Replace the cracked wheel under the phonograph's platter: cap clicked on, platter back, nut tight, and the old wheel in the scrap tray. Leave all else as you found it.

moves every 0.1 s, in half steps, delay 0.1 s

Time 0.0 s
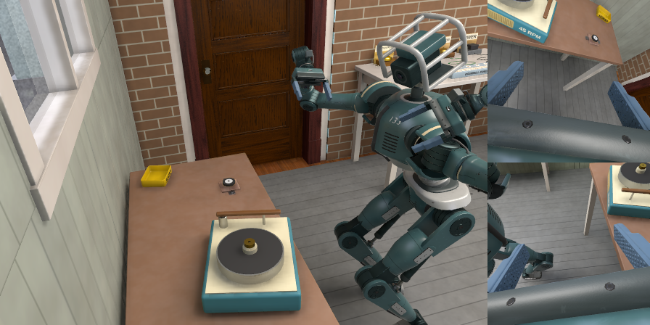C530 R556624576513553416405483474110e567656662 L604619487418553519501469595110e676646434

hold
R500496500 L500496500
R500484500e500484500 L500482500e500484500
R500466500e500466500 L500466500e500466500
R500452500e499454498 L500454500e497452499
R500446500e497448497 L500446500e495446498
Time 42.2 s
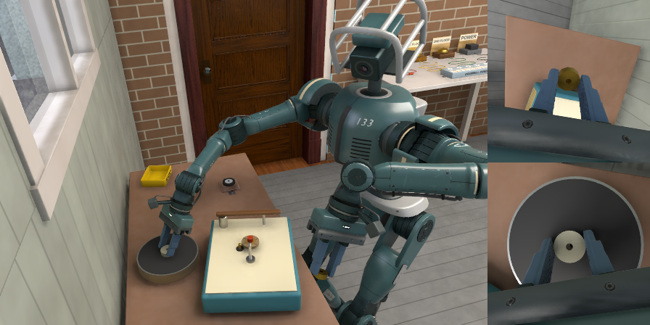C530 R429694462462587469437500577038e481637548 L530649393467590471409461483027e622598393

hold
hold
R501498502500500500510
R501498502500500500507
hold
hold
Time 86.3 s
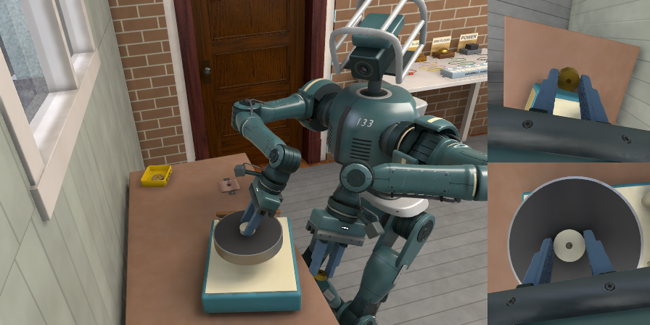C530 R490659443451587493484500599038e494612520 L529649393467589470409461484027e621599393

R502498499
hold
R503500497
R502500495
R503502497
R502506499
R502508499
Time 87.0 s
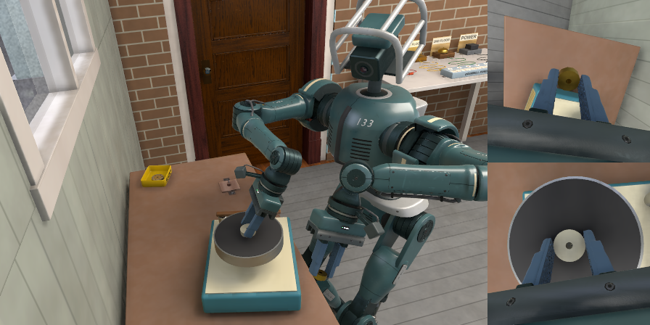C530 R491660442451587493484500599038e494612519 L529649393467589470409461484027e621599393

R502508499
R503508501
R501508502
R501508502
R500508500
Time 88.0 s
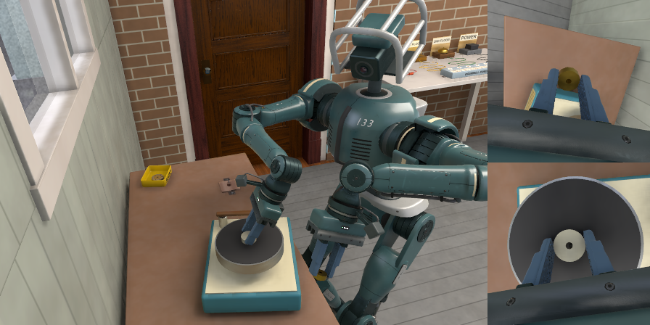C530 R491666442451587492484500599038e494615519 L529649393467589470409461484027e621599393

R500508500
R500508500
R500508500
R500508500
R500508500
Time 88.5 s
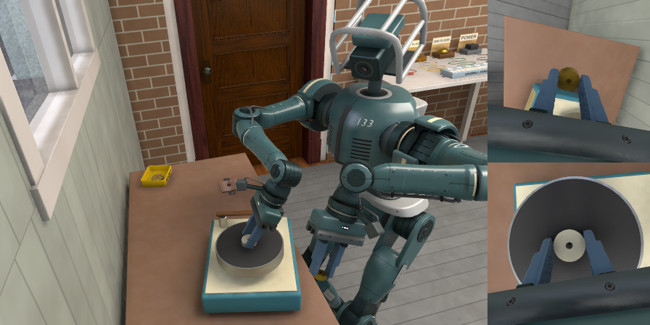C530 R491669442451587492484500599038e494617518 L529649393467589470409461484027e621599393

R500510500
R500510500
R500508500
R500508500
R498508501
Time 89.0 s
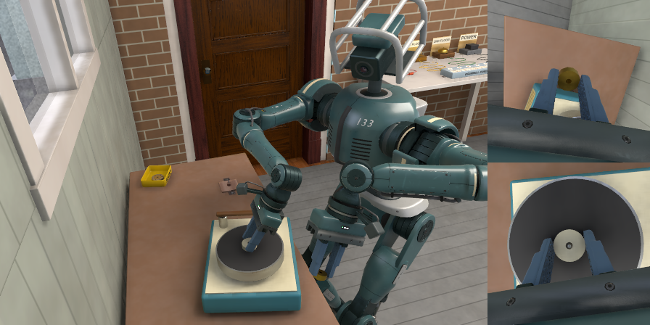C530 R491672442451587492484500599038e494618518 L529649393467589470410461484027e621599393

R498508501
R498508501
R498506501
R498502501
hold
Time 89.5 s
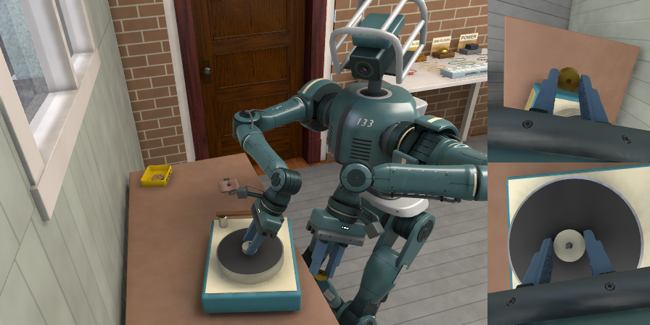C530 R491675442451587492484500599038e494620518 L530649393467589470410461484027e621599393

hold
R498502501500500500510
R498502501500500500507
hold
hold
R502498499
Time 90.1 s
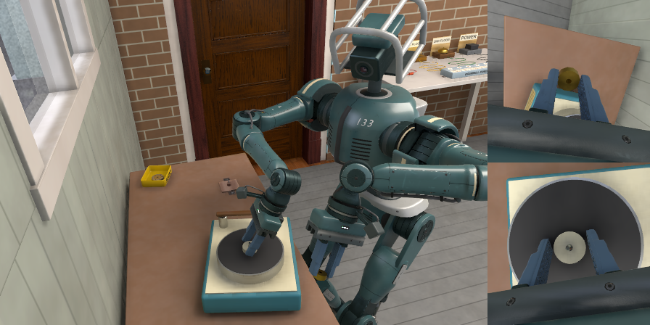C530 R491675442451587492484500599045e494620518 L529649393467589470410461484027e621599393

R503492501
R504480500500496500500
R507466501501494497500
R507450512501490497500 L496500506503498501500
R505436535501486497500 L490502517506496500500
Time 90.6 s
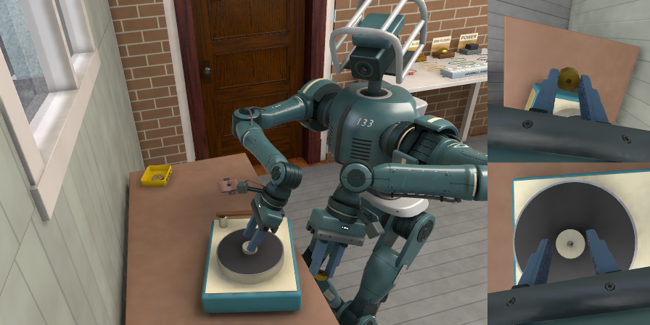C530 R492669443452588491481500598045e494618519 L529649393467589470410461483027e621599393

R498440561503482497500 L474504536509490496500
R489462582502480495500 L458506556515482494500
R482482595502480495500 L445508573519478493500
R479490603503480497500 L441510579520476492500e404466523
R478488608501480497500 L440510582522474489500e400470531
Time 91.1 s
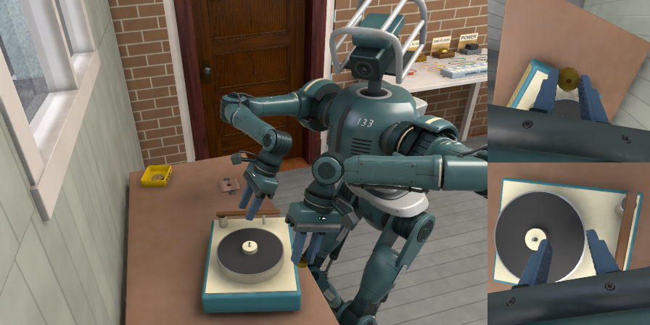C530 R489659462457589485465499594045e484612537 L520651406475594477411468466027e608594395

R478488608501480497500e476496624 L440510582520474490500e402480535
R478488608503480497500e486496628 L446508575520472490500e411490535
R478488608501480497500 L456506563519472488500
R478488606501482497500 L462510556519474488500
R479488603501482497500 L457516560515476490500
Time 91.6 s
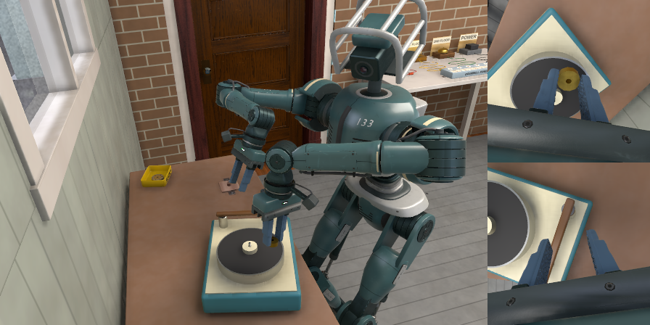C530 R483655490462590478448500585045e479612570 L506653425490599490421486441027e583589404

R483490586501484497500 L452522564513478489500
R488494563499488498500 L447530568512482491500
R492496533500494500500 L456530558508486493500
R497498514 L471524540505490496500
L484512519504494499500
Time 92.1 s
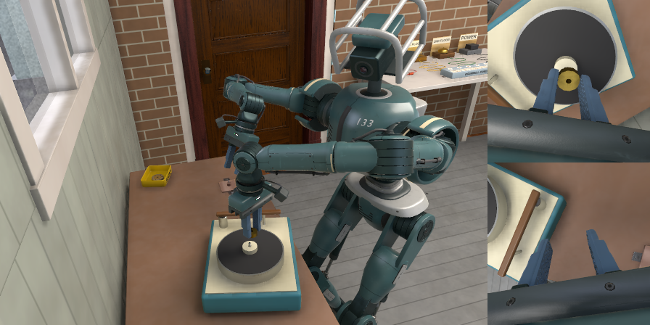C530 R480653507466590474439500579045e484615595 L494660442500600499432499427027e565593414

L494506507
hold
hold
hold
L500504500500496500500
L500510500500492500500
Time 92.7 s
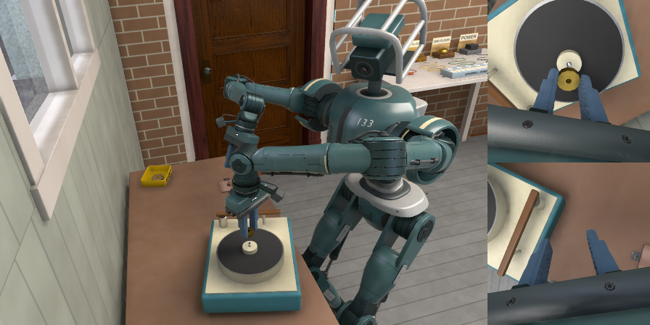C530 R480653507466590474439500580045e485615595 L493661443500600500433500426027e562595416

L498520501499488498500
L498524501500486500500
L498522501500488500500
L500518500500494500500
L498518501
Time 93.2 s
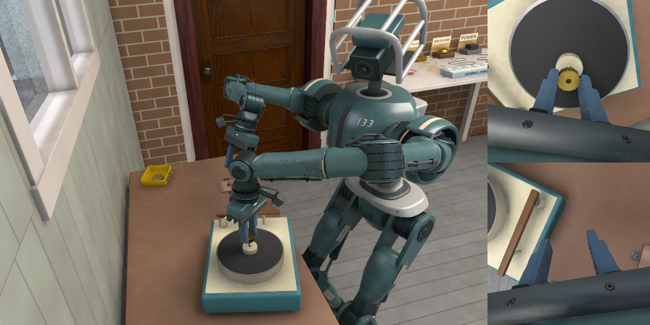C530 R480653507466590474439500580045e485614595 L493667443500600500441500419027e561596416

L498518501
L500522500
R497502499 L500528500
hold
hold
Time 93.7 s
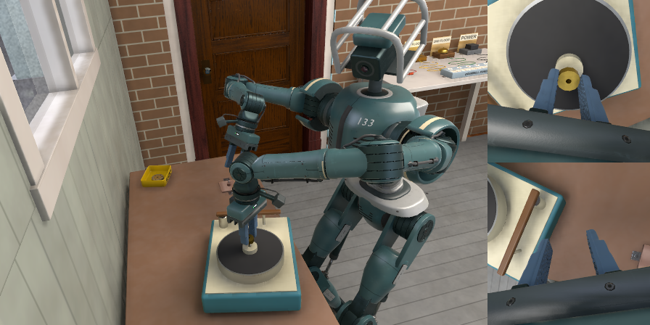C530 R480653508466590474439500580045e484614595 L492668443499600499441499419027e561597416

L497514499
L497504499
L497502499
L501500497
L503502497
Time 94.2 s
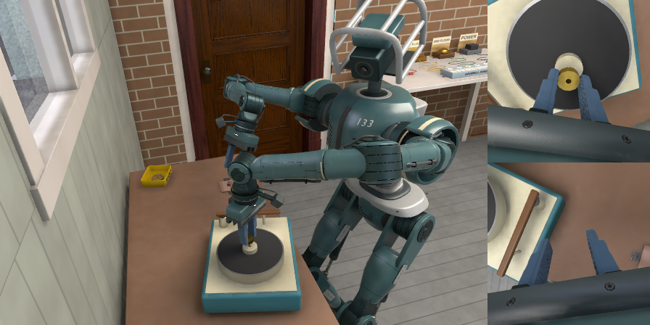C530 R480653507466590474439500580045e484615595 L492668443500600500441500419027e560597416

L504502499
L503502503
hold
L500502504
L497504503
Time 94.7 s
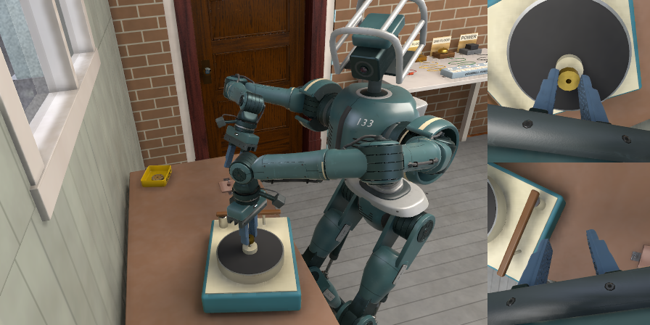C530 R480653507466590474439500580045e484614595 L493668443500600500441500419027e561597416

L496504501
L497504497
L499506496
L501508497
L502512499
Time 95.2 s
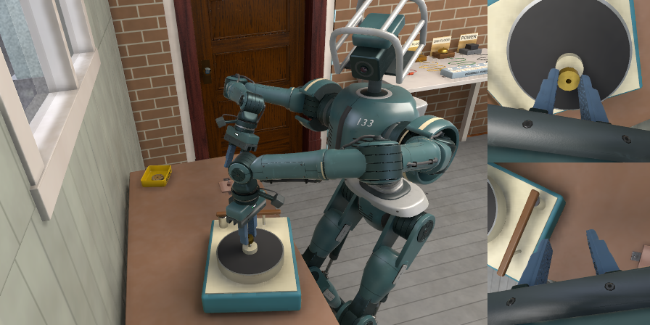C530 R480653508466590474439500580045e484615595 L492668443500600500441500419027e560597416

L502518499
L502524499
L502528499
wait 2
L502522499501500497500
L502514499
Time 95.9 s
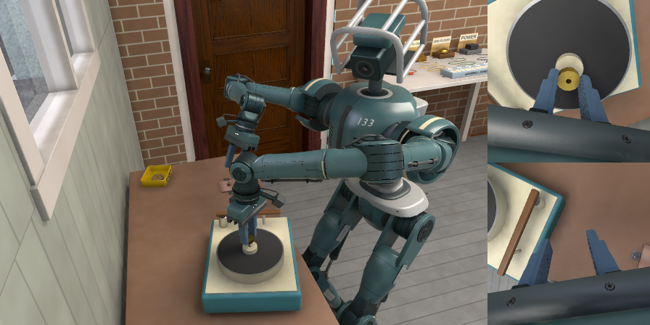C530 R480653508466590474439500580045e484615595 L492668443499600500441499419027e561597416

L502508499
L502502499
L502500499
hold
hold
hold
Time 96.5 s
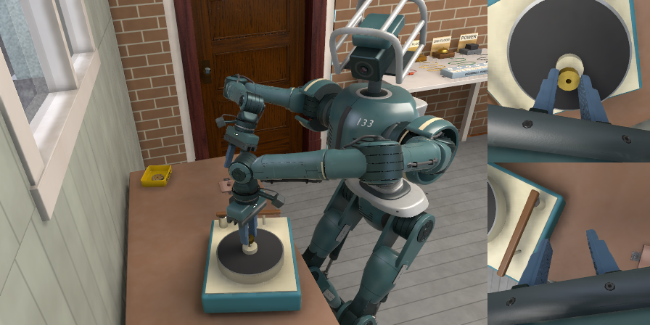C530 R480653507466590474439500580045e484615595 L493668443500600500441500419027e561597416

hold
L500504500
L500506500
L500508500
L500510500
hold
L500508500
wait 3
L502508499
L501508497
L499508496
L497508499
hold
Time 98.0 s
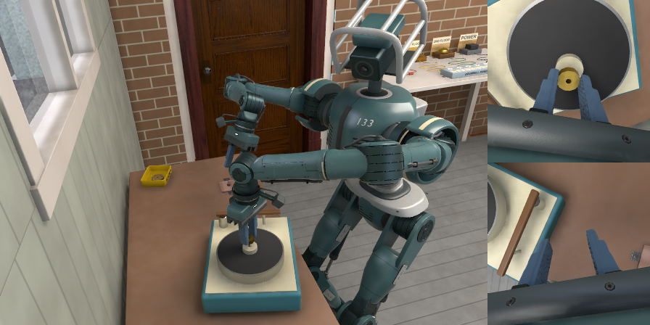C530 R480653508466590474439500580045e484615595 L492668443500600500441500419027e561597416

hold
L499508503
L500508504
hold
L500506506
L502508506
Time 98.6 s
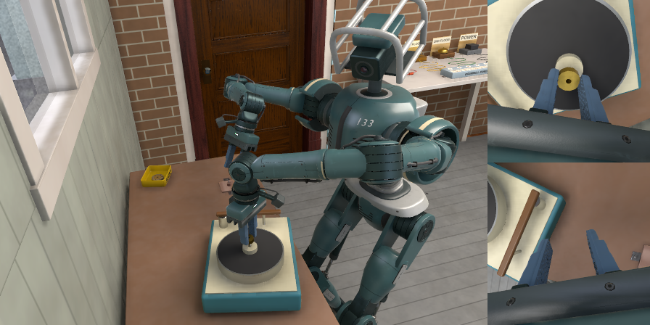C530 R480653507466590474439500580045e484615595 L492668443500600499442500419027e560597416

L506508504
hold
L506508498
hold
L507508495
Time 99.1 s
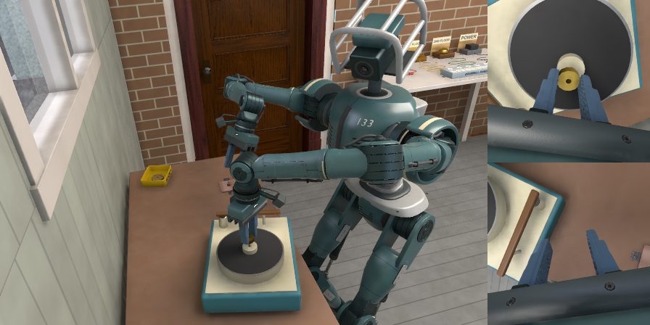C530 R480653508466590474439500580045e484615595 L493668444499600500441500419027e561597416

L504508494
L501508493
L500508494
L499508496
L498504501
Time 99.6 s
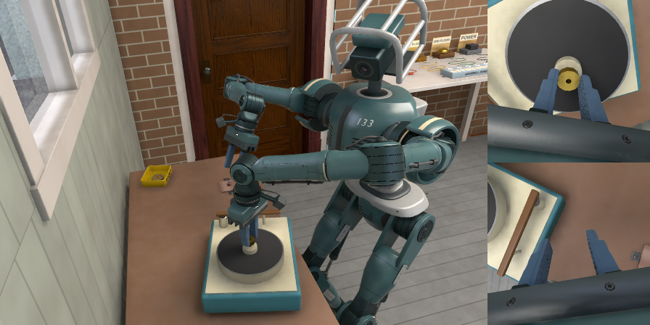C530 R480653507466590474439500580045e484615595 L493668443500600500441500419027e561597415

L498502501
L501504502
L500506500
L500508500
L500508500
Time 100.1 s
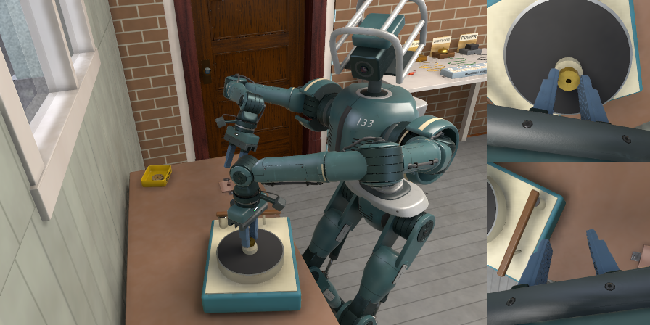C530 R480653507466590474439500580045e484614595 L493669443500600500441500419026e561598416

L500510500
L500510500499500498500
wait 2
L502510499
L502508499499502498500
hold
L500500500500498500500
L500500500500498500500
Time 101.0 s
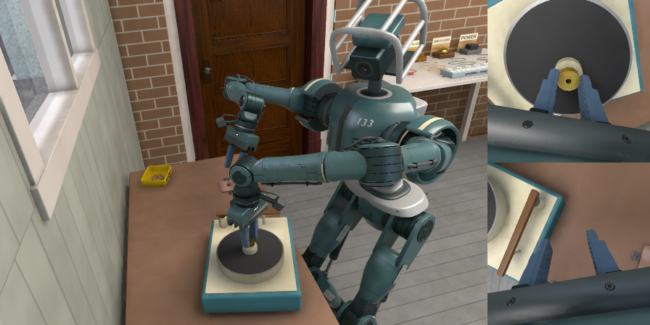C530 R480653507466590474439500580045e484615595 L493669443501600499440500420026e561598416

hold
hold
hold
L500500500500500500510
L498502501501500502500
hold
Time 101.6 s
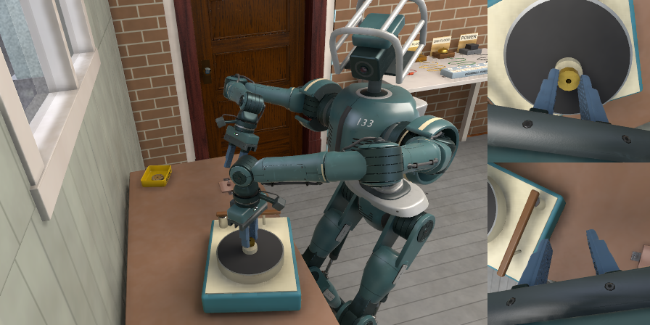C530 R480653507466590474439500580045e484615595 L493669443500600500441500419031e561598416

L500504500
L500506500
L500508500500500500464
L500506500
L500504500
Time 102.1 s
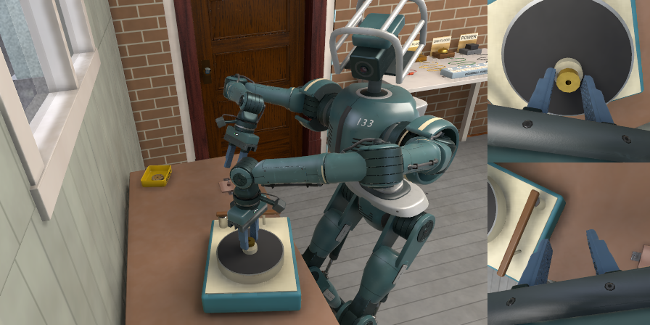C530 R480653507466590474439500580045e484615595 L493671443500600500441500419030e561598415

hold
hold
hold
L500502500500524500506
L500502500500554500500
L500502500500586500500
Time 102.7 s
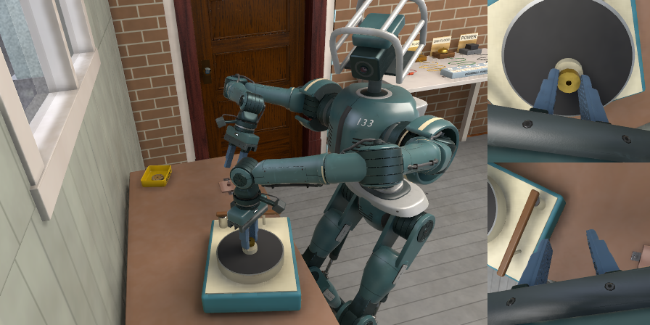C530 R480653507466590474439500580045e484615595 L493671443500600500436500423026e561599415

L500502500500608500500
L500504500498620501500
L500504500498622501500
L500504500498624501500
L500504500498626501500
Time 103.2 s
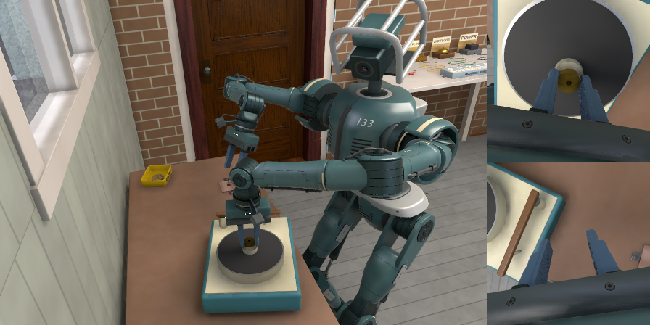C530 R480653507466590474439500580045e484615595 L493671443500600501400500507027e561603413

L500504500498624501500
L500504500498622501500
L500504500498624501500e501508497
L502504499498624501500
L502504499498624501500
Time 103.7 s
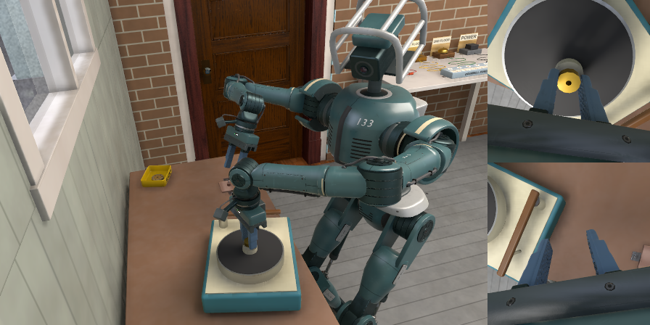C530 R480653507466590474439500580045e484615595 L493671443500600501462500593027e561607412

L502504499498624501500
L502504499498624501500
L502504499498624501500
L502504499498624501500
L502504499498624501500
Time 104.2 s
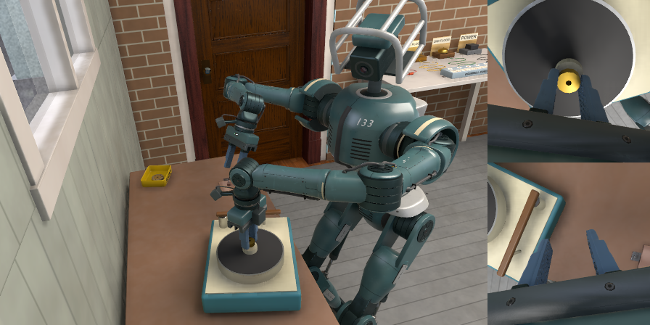C530 R480653507466590474439500580045e484615595 L493671443500600500567500574027e561610411

L502504499498624501500e501506497
L502504499498624501500
L502504499498624501500
L501504497498624501500
L501504497499624503500
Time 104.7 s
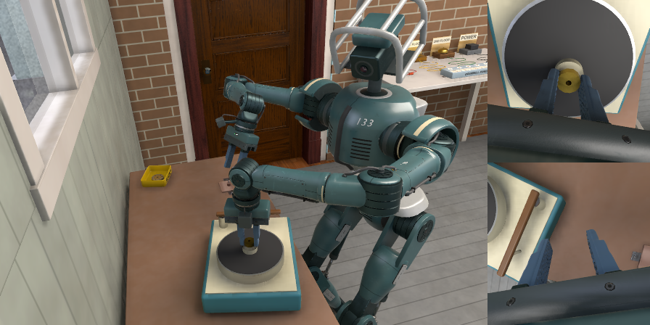C530 R480653507466590474439500580045e484614595 L493671443501600501596500472027e560612411

L499504498499624503500
L500504500499624503500
L500504500499620503500e503502497
L500504500499610503500
L500504500500594500500
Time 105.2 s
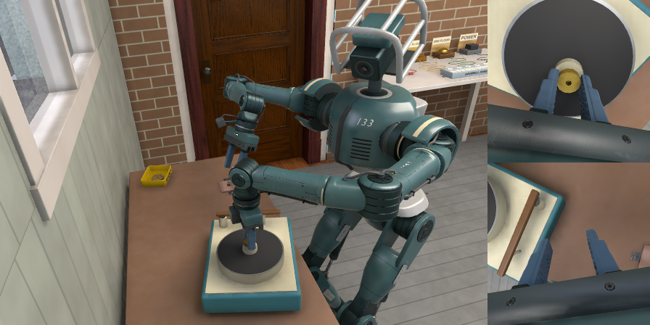C530 R480653507466590474439500580045e484614595 L493671443500600500517500401027e560614411

L500504500500558500500
hold
hold
hold
L500500500
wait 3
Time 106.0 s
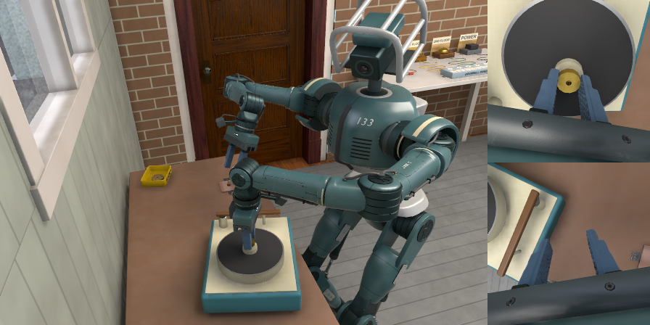C530 R480653507466590474439500580045e484614595 L493671443500600500473500404026e560615411

L500502500500472500510
L500502500500438500509
L500502500500408500500
L500500500501392502500
L500500500501382502500
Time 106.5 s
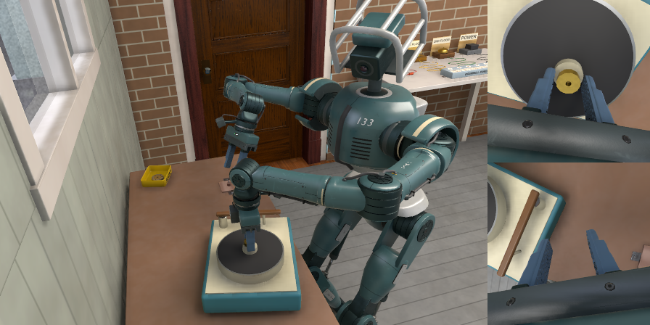C530 R480653507466590474439500580045e484614595 L493671443500600500522500403035e560615411

L500500500502380499500
L500500500502378499500e499488503
L500500500500378500500
L500498500500380500500
L500500500500380500500
